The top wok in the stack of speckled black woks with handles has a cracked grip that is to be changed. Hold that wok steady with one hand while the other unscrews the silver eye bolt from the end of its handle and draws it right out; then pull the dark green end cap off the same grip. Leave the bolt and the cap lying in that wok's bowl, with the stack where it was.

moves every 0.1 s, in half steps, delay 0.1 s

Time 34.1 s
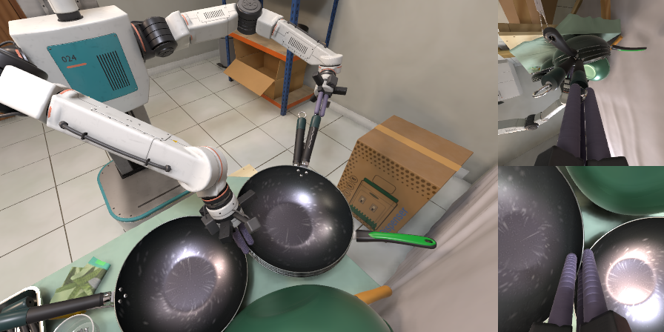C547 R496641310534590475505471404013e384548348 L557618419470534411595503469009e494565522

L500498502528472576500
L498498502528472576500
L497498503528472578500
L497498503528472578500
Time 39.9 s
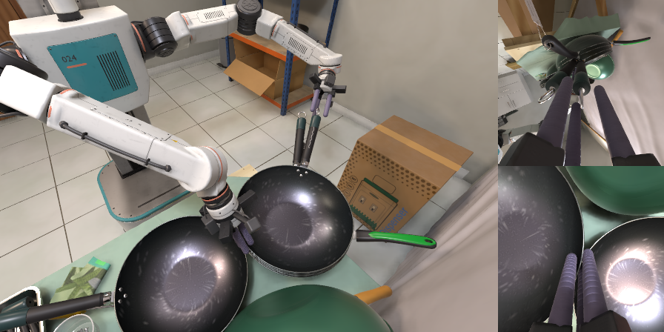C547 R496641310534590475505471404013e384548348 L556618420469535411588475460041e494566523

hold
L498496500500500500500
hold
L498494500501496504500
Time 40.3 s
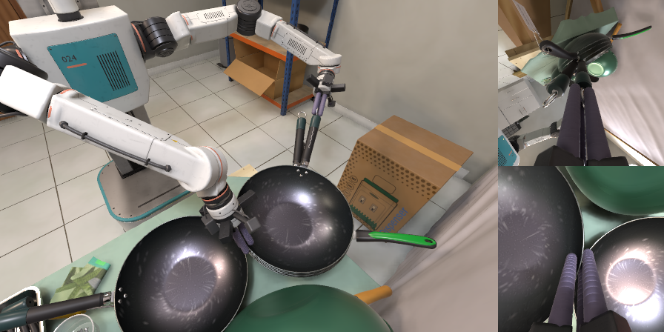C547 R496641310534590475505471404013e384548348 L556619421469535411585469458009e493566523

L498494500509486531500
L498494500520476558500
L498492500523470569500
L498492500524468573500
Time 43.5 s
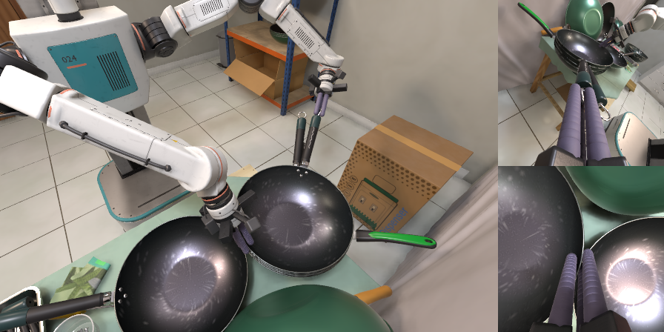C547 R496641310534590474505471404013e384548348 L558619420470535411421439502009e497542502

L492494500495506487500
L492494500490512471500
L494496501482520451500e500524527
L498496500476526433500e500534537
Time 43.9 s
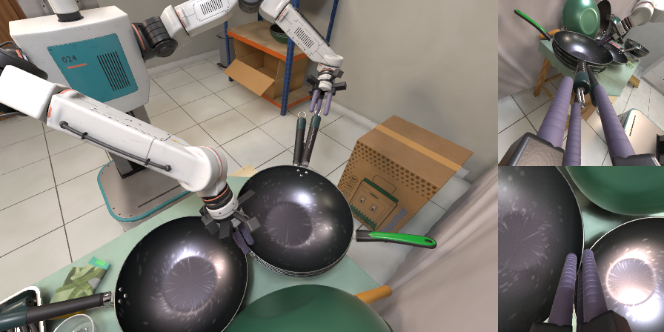C547 R496641310534590474505471404013e384548348 L557618421470535411415448509041e497542503

L500498502476528425500
L498496500474530422500
L496496499474530422500
L498498502474530424500
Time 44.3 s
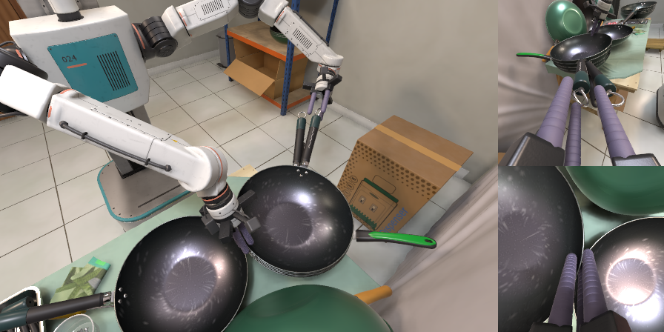C547 R496641310534590474505471404013e384548348 L557618420470535411406502533041e496547510

L498496502472530422500
L496498501472530422500
L496496501474530422500
L496496501474530422500
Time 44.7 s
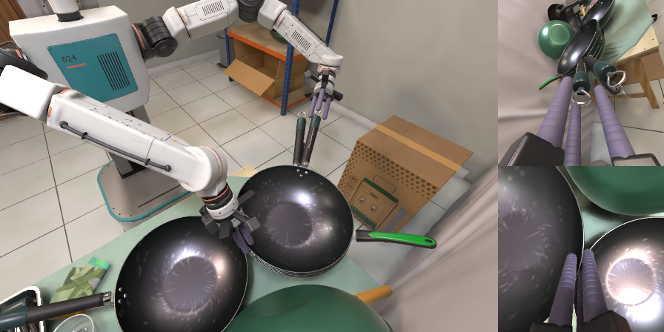C547 R496641310534590474505471404013e384548348 L557618420470534411434560545041e496552514

L496496499474530422500
L498498502474530422500
L498498502472530422500
L496496501472530422500
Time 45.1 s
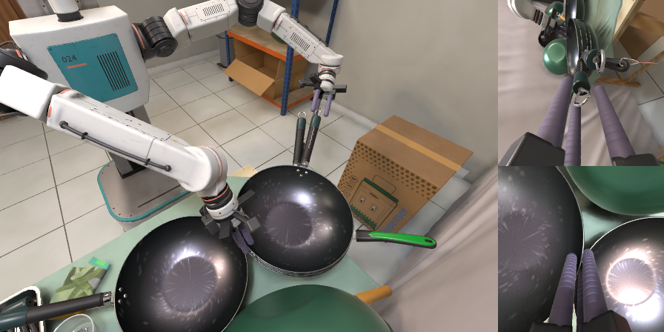C547 R496641310534590474505471404013e384548348 L557618420470535411491592539041e495556518

L496496501474530422500
L496496501474530422500
L498496502474530422500
L498496502474530424500
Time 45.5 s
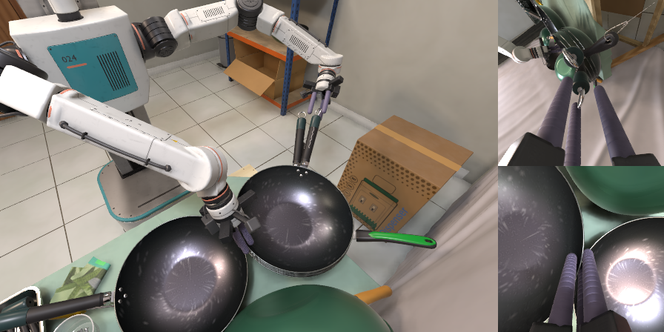C547 R496641310534590474505471404013e384548348 L557618420469535411551584515041e494561520

L496498501474528426500
L496496499474528426500
L496496501474528424500
L498498502474528424500
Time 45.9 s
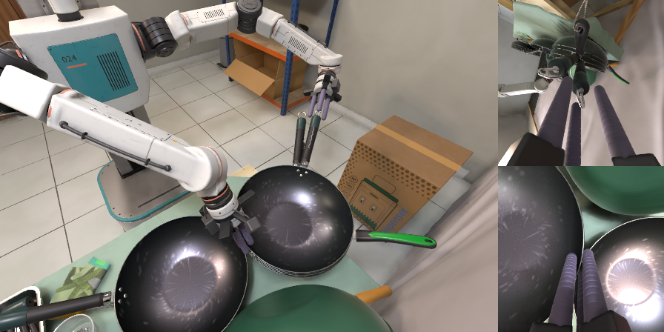C547 R496641310534590474505471404013e384548348 L557618420469534411589543486041e494564522

L500498502476528427500
L500498500476528427500
L500500500480524436460
L498500502488514462500
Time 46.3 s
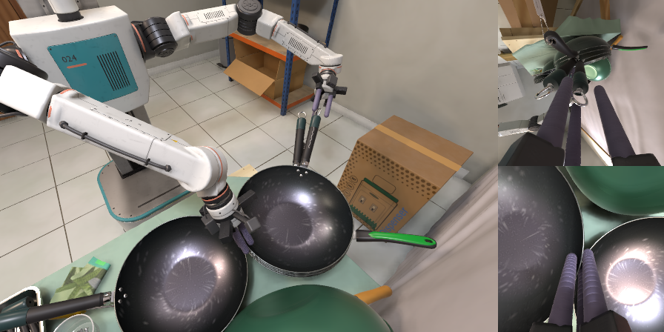C547 R496641310534590474505471404013e384548348 L557618420470534411592485463041e494566522

hold
hold
L498496500
hold
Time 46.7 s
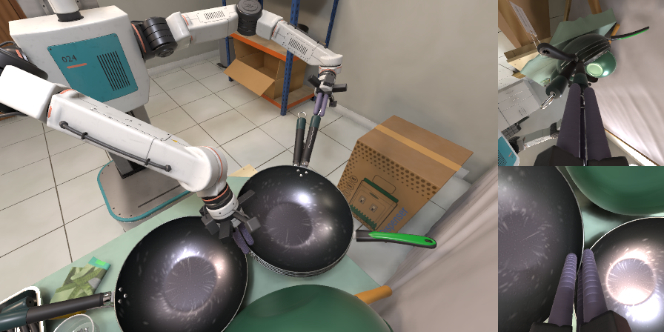C547 R496641310534590475505471404013e384548348 L557619420470535411585468459009e494566522

L496496501504498511500
L496496501512486540500
L496496501520476564500
L494496501524472573500
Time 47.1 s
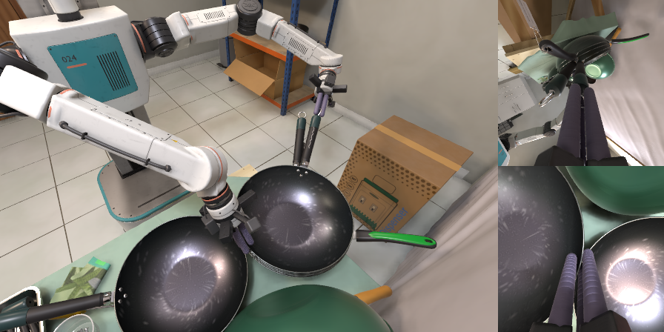C547 R496641310534590475505471404013e384548348 L557619420470535411591482462009e494566522

L494496501524472575500
L494496501524472575500
L494496501524470575500
L494494501524470575500
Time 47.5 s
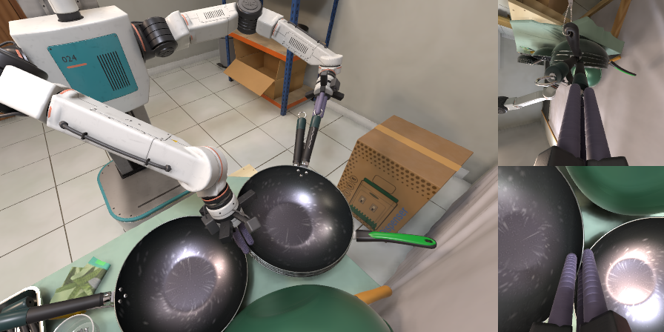C547 R496641310534590475505471404013e384548348 L557619421470535412590540485009e494564522

L494494501524470577500
L496494501524470575500
L496494501524470575500
L496494501524468577500
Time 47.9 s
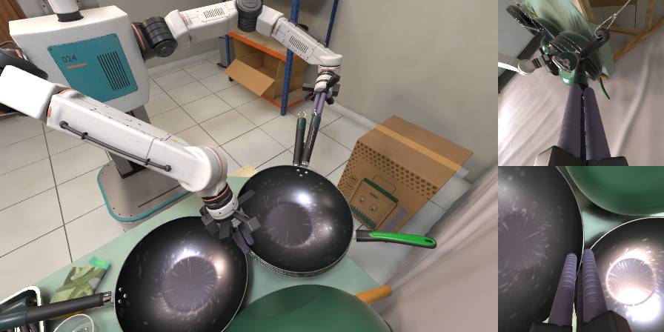C547 R496641310534590475505471404013e384548348 L556619421469535412554583514009e494561521

L496494499526468578500
L496494499526468578500
L496494499526468578500e506468475
L496494499526468578500
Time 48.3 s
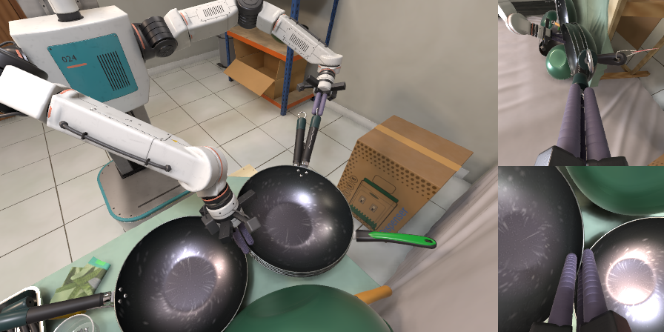C547 R496641310534590475505471404013e384548348 L556618421469535412495592538009e495558519

L498494500526468578500
L498494500526468578500
L500494500526468576500
L500494500526468576500
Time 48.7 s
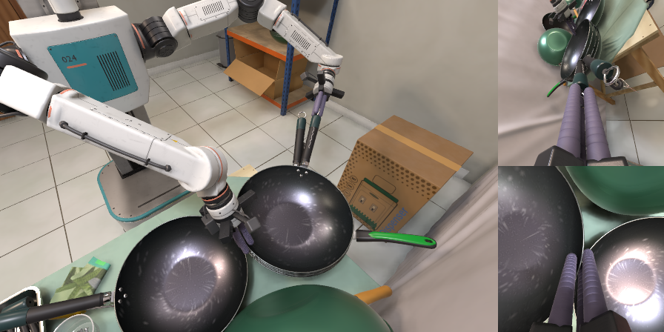C547 R496641310534590475505471404013e384548348 L556618421469534411437562546009e495551514

L500496500526468574500
L500496500526468574500
L500496500526470574500
L500496500526470574500
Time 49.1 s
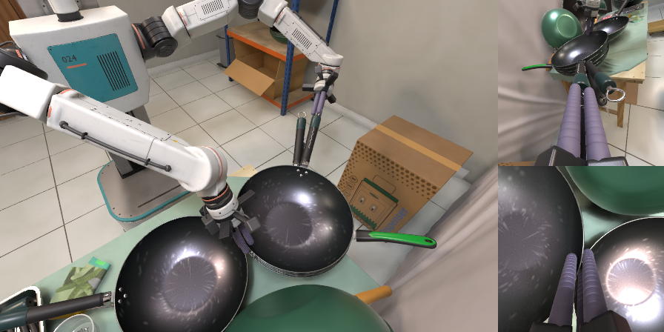C547 R496641310534590474505471404013e384548348 L556617420469534411407507535009e496547510

L500498500527470572500e505474458
L500498500527472572500
L500498500524478559500
L500498500512488529500
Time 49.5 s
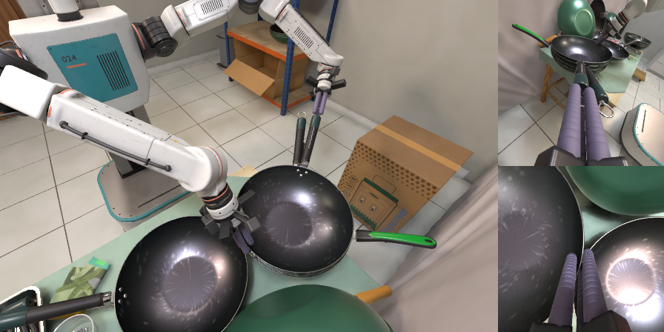C547 R496641310534590475505471404013e384547348 L557617420469533411414450511009e497543504

hold
L498498502502500498500
hold
hold
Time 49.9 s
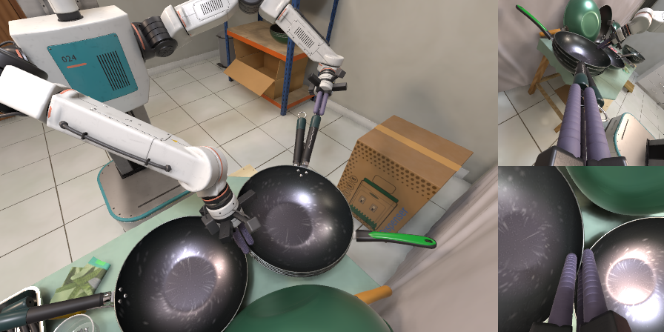C547 R496641310534590475505471404013e384548348 L557617420470533411421439504009e497543503

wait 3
L500500502
hold
hold
L498500502502500498532
L497502503501500496500
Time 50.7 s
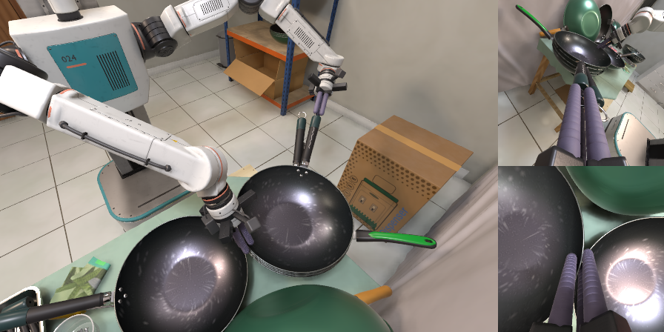C547 R496641310534590475505471404013e384548348 L557617420469534411421439504009e497543503

L497502503497506485500e502502490
L497504503493512470500
L498500500485520449500e501524525
L496498499478526434500
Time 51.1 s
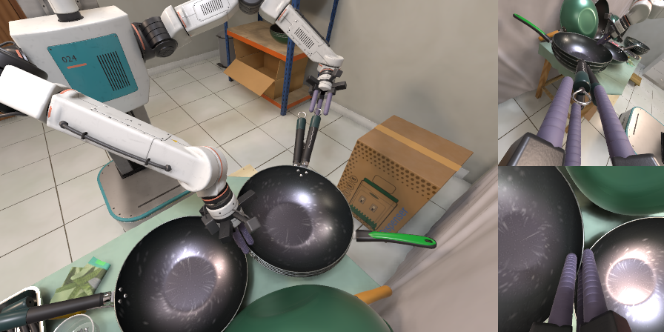C547 R496641310534590474505471404013e384547348 L557618421469534411413453512041e497543503

L500496502476528427500e498526526
L498494500474528424500
L498496502474530422500
L496498501474530422500
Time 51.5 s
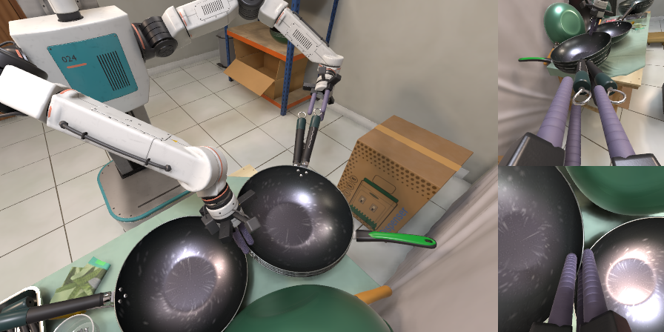C547 R496641310534590474505471404013e384547348 L557618421470534411407510536041e496548510

L496496499472530422500
L496496499472530422500
L498496502472530422500
L498496502474530422500
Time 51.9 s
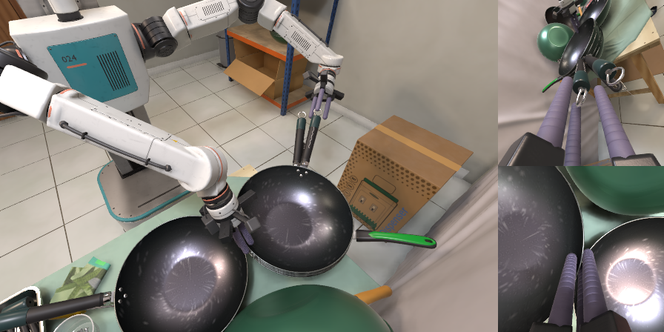C547 R496641310534590474505471404013e384547348 L557618420470534411440566546041e496553514

L498498502474530422500
L496496501474530422500
L496498501472530422500
L496496501472530422500
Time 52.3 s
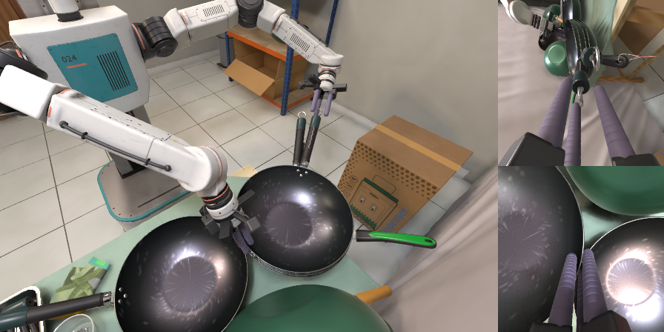C547 R496641310534590474505471404013e384547348 L557618420470535411499593537041e495557518

L496498501474530422500
L496496501474530422500
L496498501474530422500
L498496502474528424500
